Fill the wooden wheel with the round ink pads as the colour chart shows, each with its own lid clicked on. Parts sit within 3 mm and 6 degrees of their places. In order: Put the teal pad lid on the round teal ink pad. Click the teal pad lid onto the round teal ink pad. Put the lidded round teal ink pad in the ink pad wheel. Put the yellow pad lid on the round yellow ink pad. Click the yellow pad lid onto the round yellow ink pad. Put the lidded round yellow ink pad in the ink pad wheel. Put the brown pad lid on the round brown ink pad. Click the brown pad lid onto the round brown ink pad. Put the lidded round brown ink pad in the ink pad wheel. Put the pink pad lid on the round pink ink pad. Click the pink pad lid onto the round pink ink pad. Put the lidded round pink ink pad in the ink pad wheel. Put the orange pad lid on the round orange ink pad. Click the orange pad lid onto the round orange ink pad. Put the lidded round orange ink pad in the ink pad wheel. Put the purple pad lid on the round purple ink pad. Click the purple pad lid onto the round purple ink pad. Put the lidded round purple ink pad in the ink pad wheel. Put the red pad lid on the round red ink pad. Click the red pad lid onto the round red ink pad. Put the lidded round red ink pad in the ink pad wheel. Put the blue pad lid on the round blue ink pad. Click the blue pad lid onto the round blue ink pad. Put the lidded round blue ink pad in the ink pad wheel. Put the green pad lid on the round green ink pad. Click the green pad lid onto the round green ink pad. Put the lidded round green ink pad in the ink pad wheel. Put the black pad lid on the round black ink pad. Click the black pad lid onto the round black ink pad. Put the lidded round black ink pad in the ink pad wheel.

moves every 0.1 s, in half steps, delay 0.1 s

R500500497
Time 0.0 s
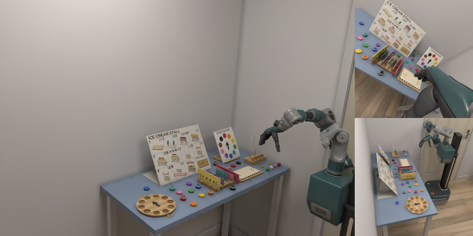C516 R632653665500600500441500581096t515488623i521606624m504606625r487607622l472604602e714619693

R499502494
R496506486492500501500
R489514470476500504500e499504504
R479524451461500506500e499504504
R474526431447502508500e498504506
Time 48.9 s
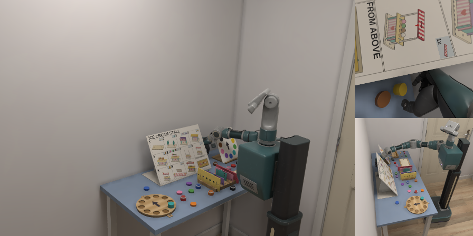C516 R552711778509590542403499523026t522518625i515576625m506543574r490540566l479539560e638658705

R501498490
R497498482
R494508476
R494522479
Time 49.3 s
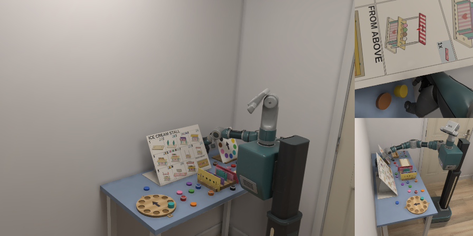C516 R552711776509590542403499523026t515518625i515576625m506543574r490540566l479539560e639658705

R497530487
R498528493t500501500
R498518496t500506500i500495500
R500508497t500512500i500489500
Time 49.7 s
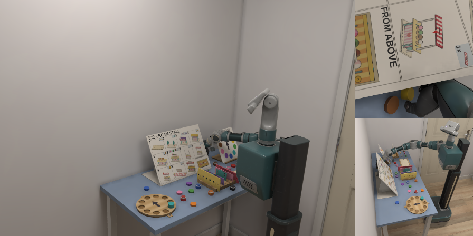C516 R551717774509590542403499523026t515519625i515575625m506543574r490540566l479539560e639661704

Rt500512500i500489500
Rt500511500i500489500
Rt500503499i500497499l500500499
Rt501508497i502491497m500500497r500500498l500500498
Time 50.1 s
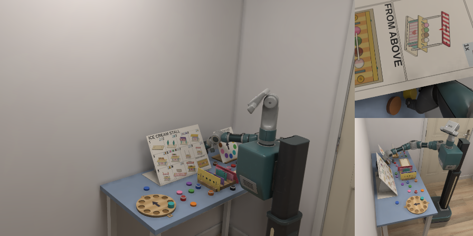C516 R551717774509590542403499523015t515526626i515569626m506543574r490540566l479539560e639661704

R507496498t501514495i502486495r500500497l501500497
R517486496500502500500m500500497
R533474491t501516496i501486497m500500497r500500497l501501497
R548464480i502486497m500500497r500500497
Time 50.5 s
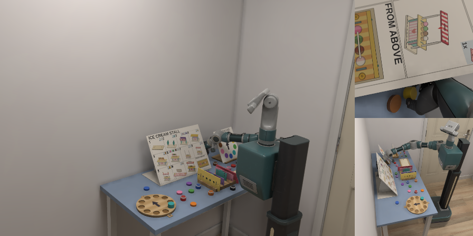C516 R553716774509590542403499524015t515526624i515568625m507544571r490540563l479539557e643660704

R562460463501496498500m500500497l500500498e582478495
R573458441501492498500m500500497r500500497l500500498e596474491
R571460421498488499500e605478481
R561460408497482500500t502515496i502485496m500500497r500501497l500501498e594478477
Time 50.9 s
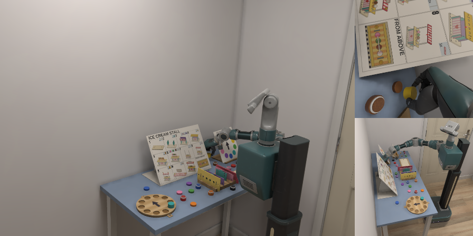C516 R567708766508590543402499521015t515526624i515569625m507544567r491540560l479539554e662655702

R542458400498478499500
R527456395500474500500m500500497l500501498
R513458391500472500500m500501498r499501499
R504460389498472499500
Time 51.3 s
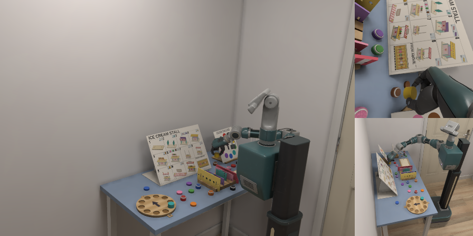C516 R575700746501590544400498505015t515526624i515569625m507544564r491541557l479540552e677651697

R498464387498472499500
R492470384498472499500r500501499l500501499
R487476385498474499500
R477480387498478499500e502490501
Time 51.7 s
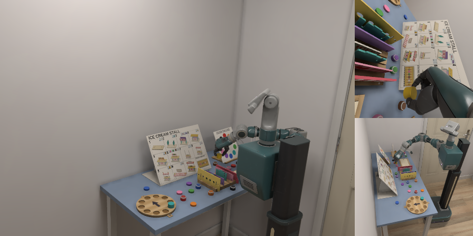C516 R575693727494590544401499488015t515526624i515569625m507545563r490542557l478541551e682650695

R466484391498480499500
R455488392499482502500
R444490399500486500500
R434490404500488500500
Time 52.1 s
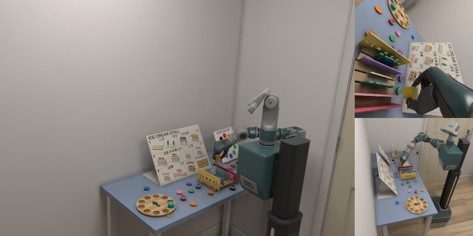C516 R567690702487590542404499473015t515526624i515569625m507545563r490542556l478542551e676649698

R425490412498490499500
R421490416e398502532
R416490420500498500500
R413492423502500501500
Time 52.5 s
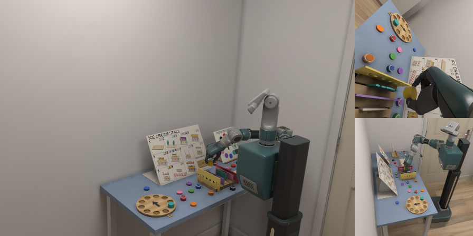C516 R554688686485590541405499468015t515526624i515569625m507545563r490542556l478542551e660650703

R412496424502506501500
R412498424500512500500
R412502421500518500500e360506487
R413508423502522501500e357504472
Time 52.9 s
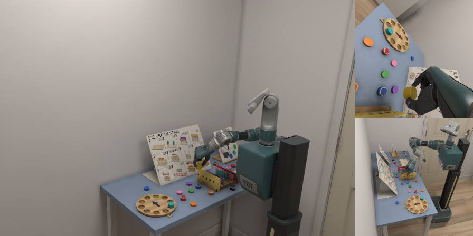C516 R534687669488590541404499473015t515526624i515569625m507545563r490542556l478542551e626652704

R416516420502524501500e361508460
R420524418502522501500
R422530419500516500500
R421536423
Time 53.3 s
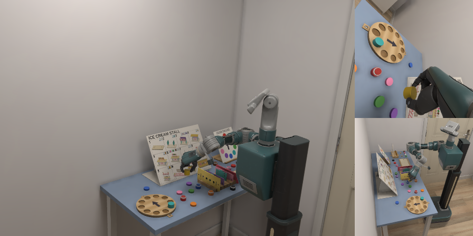C516 R517691653494590543401499488015t515526624i515569625m507545563r490542556l478542551e598654694

R420542433502496501500
R419546441502486501500e437522447
R428544453500480503500e457514461
R439540464499478502500
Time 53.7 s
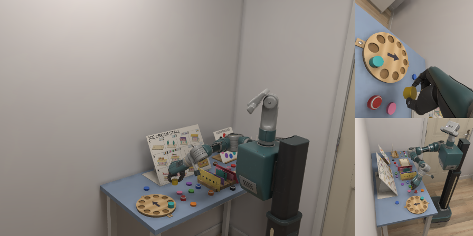C516 R501700639493590543401500485015t515526624i515569625m507545563r490542556l478542551e584658683

R458534478499480502500
R473528488499484502500
R490518494499490502500
R497508497
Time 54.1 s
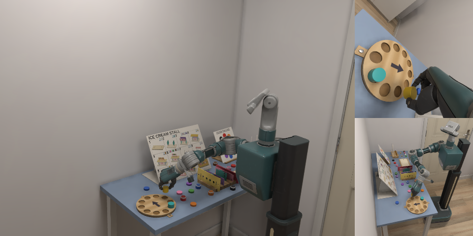C516 R492706635487590542404499473015t515526624i515569625m507545563r490542556l478542551e582661680

hold
hold
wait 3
R500502500
hold
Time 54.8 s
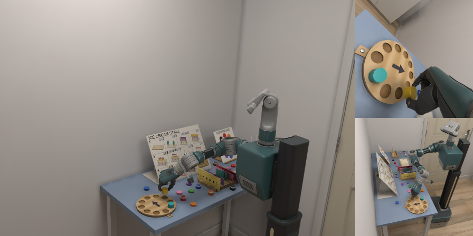C516 R492707635487590541404499472015t515526624i515569625m507545563r490542556l478542551e582661681

hold
hold
R504504498
R504512498
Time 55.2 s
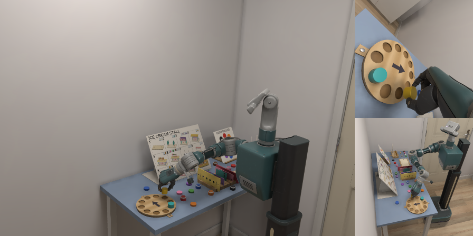C516 R492707635487590541404499472015t515526624i515569625m507545563r490542556l478542551e582662681

R503522497
R501526498e505530494
R501526498e506536492
R501524498e506534492
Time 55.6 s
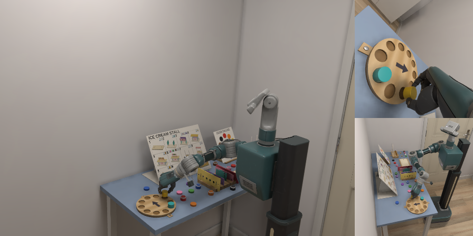C516 R492712635487590541404499472015t515526624i515569625m507545563r490542556l478542551e583667680

R501520498e505524494
R501518498
R501512498
hold
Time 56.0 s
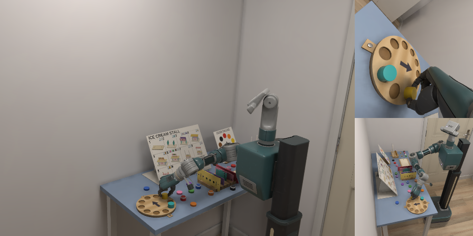C516 R492716635487590541404499472015t514527624i515568625m507545563r490542556l478542551e584670679

hold
R501494498
R501482498t504514497r500501500
R501468498
R501458498503500500500t501510498i501489497
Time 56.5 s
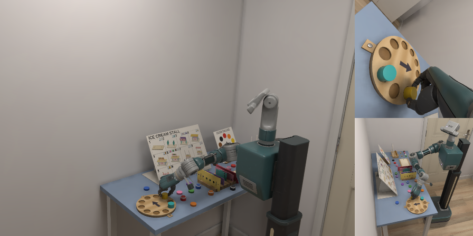C516 R492714635487590541404499472015t515526624i515568625m507545563r490542556l478542551e584669679

R500462500t500506499i501493499l500500501
R500472500m500500501r500500501
R501486498
R501494498r500499501l501499501
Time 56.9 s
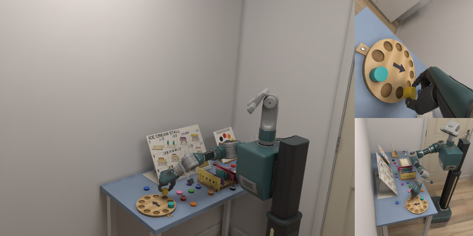C516 R492707635487590542404499472016t516526625i515569626m507545563r490543556l478542551e583666680

hold
hold
R503506497
R501514496503500500500
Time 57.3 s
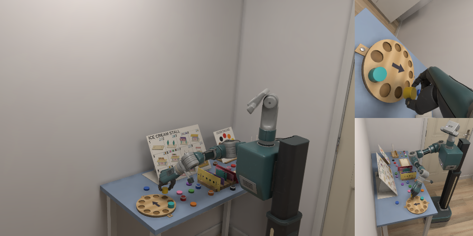C516 R492707635487590542404499472016t516525625i515568626m507545564r490542557l479541552e583665680

R501524496
R501526496503500500500
R501526498503500500500
R501522498
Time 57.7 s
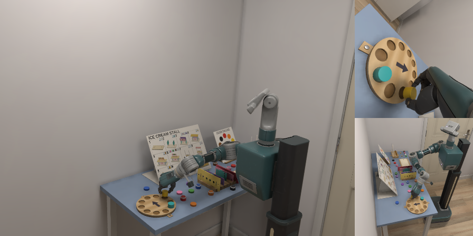C516 R492711635487589544404500472016t516525625i515568626m507545564r490542557l479541552e583667679

R501522498
R501520498t499507498m500500501l500500501e505520497
Re505518497
R501504498
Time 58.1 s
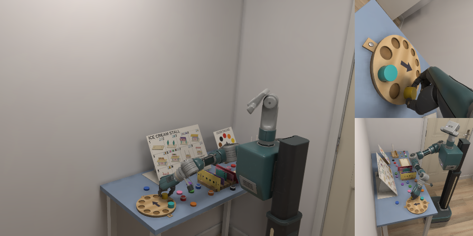C516 R492716635487589544404500472016t515526624i515569626m507545565r490542557l478541552e583670678

hold
Rt501507499i501493498
Rt501505499i501494498
Rt500502500i500498500
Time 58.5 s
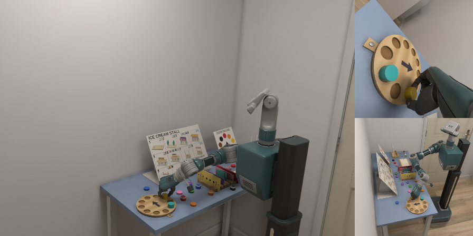C516 R492716635487589544404500472016t515525624i516568625m507545565r490542557l478541553e584672678

R501498498t499500500i500501501
R501496498t500499500i500501500
R501494498t500498500i500502500
R503484500t500497500i500502500
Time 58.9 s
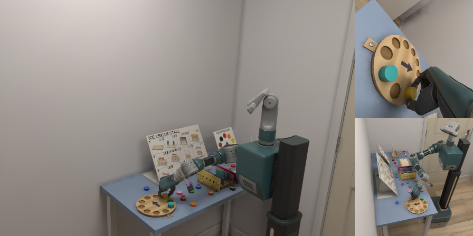C516 R492715635487589544404500472018t515524625i515570626m507545565r490542557l478541553e583671678

R506470499t500495500i500506500m500500501r500500501l500500501
R510450503i500505500m500499505r500500503l501498503
R512432507m500500506r500499504
R522412521500496500500i500500499m500500506r500500504l501498503e511450530
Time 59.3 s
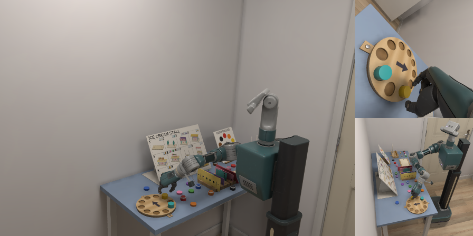C516 R494706636487589544404500472026t515519625i515576626m507544569r490542560l479539555e584667680

R529404534500494500500m500500504r499500503l500500502e526416550
R537404552500490500500m500499503r500500502l500500502e544412560
R541416563498490499500r500500502
R550454578496498499500l500500502
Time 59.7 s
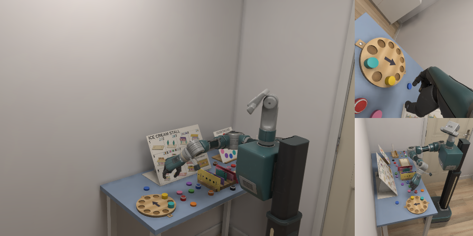C516 R501688646484589543406500466025t515519625i515575625m507543574r490541564l479539558e591652690

R555492587496510499500r500500502
R560522594494516498500r500499501e584530539
R561528592494518498500r500499501e587534533
R562528591494520498500r500499501
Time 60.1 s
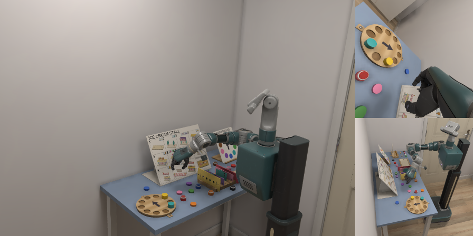C516 R512689665489591540403499474025t515519625i515575625m507543574r490541565l478539559e609656699

R565522591494524498500
R565516591494526498500
R568510590493528499500
R570508587493528499500
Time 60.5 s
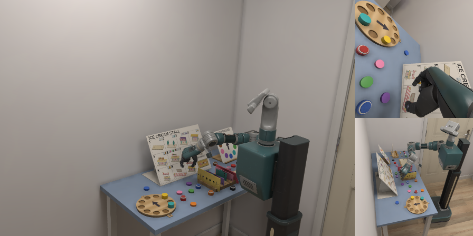C516 R526693684496593537400499492025t515519625i515575625m507543574r490540566l478539559e627659703

R573504587493530499500
R573504584490532499500e584494505
R573508587490532499500e582494501
R573512587490530502500e582498495
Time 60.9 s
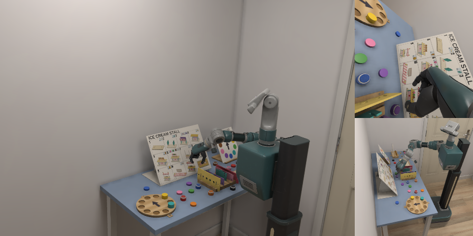C516 R541694702503595531401499513025t515519625i515575625m507543574r490540566l478539559e644659704

R572516589490530502500e577502492
R568516590490530502500e569500490
R564512592490530502500
R560502594492528504500
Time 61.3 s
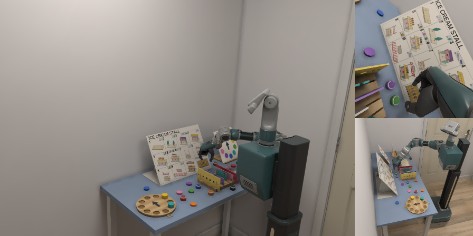C516 R556698721507597522406499534025t515519625i515575625m507543574r490540566l478539559e658659703

R557490597492528504500
R553478599492528504500
R546474598493528505500
R532498589497526503500
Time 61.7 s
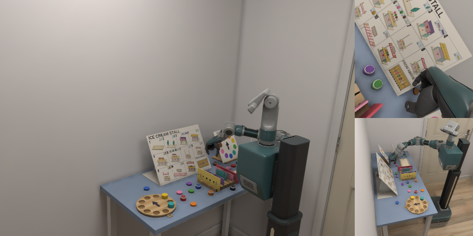C516 R567695741508599514414499552025t515519625i515575625m507543574r490540566l478539559e664657701

R515530582499524502500
R490554578499516502500e460516508
R470560577e441518511
R463556560503494500500
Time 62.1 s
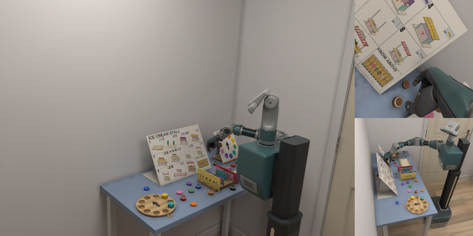C516 R567702756508599512421499561025t515519625i515575625m507543574r490540566l478539559e661659702

R465552541503488500500
R475538524503488500500
R484526513502492501500
R491512505
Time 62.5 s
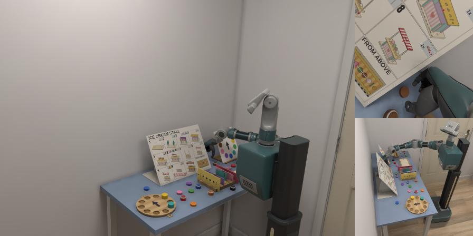C516 R561712765508599513417499556025t515519625i515575625m507543574r490540566l478539559e649663703

hold
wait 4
R498498496
hold
hold
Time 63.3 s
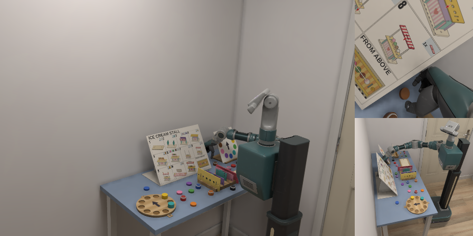C516 R560713765507599513417499555025t515519625i515575625m507543574r490540566l478539559e649663703

hold
R497510497
R496524499
R496532499
R498530499
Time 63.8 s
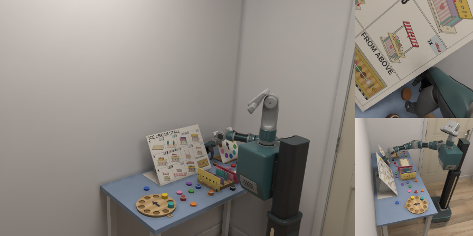C516 R560717765507599513417499555025t515519625i515575625m507543574r490540566l478539559e648665703

R500524497
R500518497t500503500i499498501
R498510496t500509500i499493501
Rt501513500i500489500
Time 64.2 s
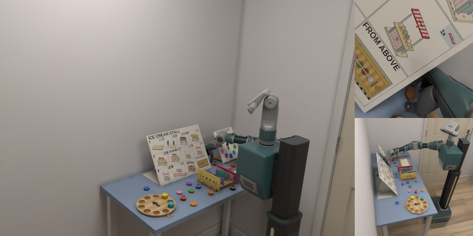C516 R560720765507599513417499555023t514520625i515573626m507543574r490540566l478539559e647666702

R500508497t501513500i501486500
Ri500495500
Rt502507498i501494498
R501508498t502512496i502489496m500500497r500500497l501501498
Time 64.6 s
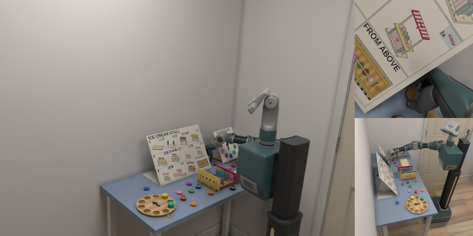C516 R560720765507599513417499555016t514524626i514568627m507543574r490540566l478539559e647666702

R501498498t503517495i503484495
R504486495500498500500i502486496m500500497r500500497l501501497
R512470489500494500500t502518496i502485496m500500497r500500497
R522454480500490500500t501515497i501488497m500500497r500500497l500500498
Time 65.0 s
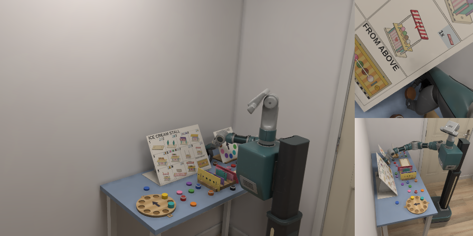C516 R560718765507599513416499554015t515525625i515567626m507543570r490540562l479540556e649666702

R540452471500486500500t501510498i501492498m500500497r500500497l500500498e554476498
R551458464500482500500t501508498i501493498m500500497r500500497l500500498
R552468465500482500500t500509498i501492498m500500497l500501498
R543478468500486500500t500511498i501490498r500501498l500501498
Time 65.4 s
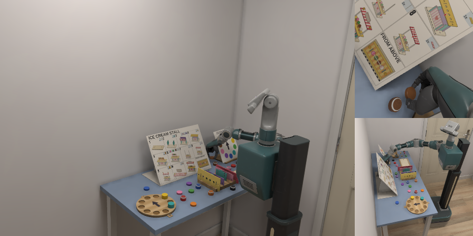C516 R570710759506599514410499544016t515525625i515568626m507543566r490540559l479540554e661661701

R529492477500490500500t501512497i502488497m500501498l500501498
R517502486500494500500t501508498i501492498
R506504492r499501499
R502502494498498499500
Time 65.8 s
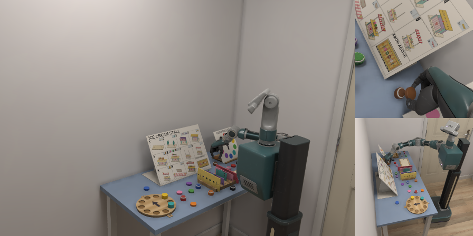C516 R574709756505599515408499540016t514525624i515568625m507544564r490541558l478541552e666661700

Rm500500501r500501500l500500501
hold
hold
R495506493
R490514487
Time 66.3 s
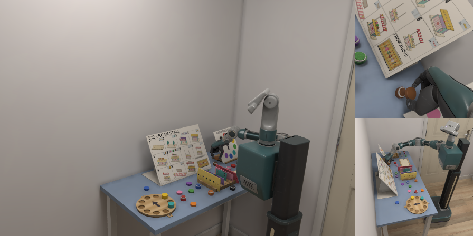C516 R574709756505599514408499539016t514525624i515568625m507544565r490542558l478541553e666661700

R492520485
R493520489
R498520493
R498518496
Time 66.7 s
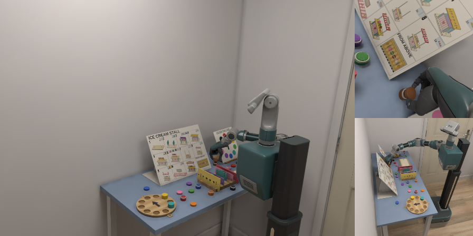C516 R573713754505599514408499539016t514525624i515568625m507544565r490542558l478541553e666663699

R500514497
R500512497t501506499i501494499
Rt500502500i500498500
R500500497t500499500i500501500
